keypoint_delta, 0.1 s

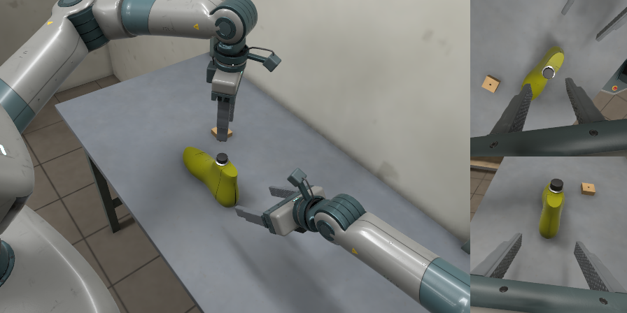R 108 680 499, -45 66 60, 80 -1 60, 94. L 21 555 620, 0 100 0, -18 0 -98, 60. Base. Camera 803, 6 73 68, 100 -8 0

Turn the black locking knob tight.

done
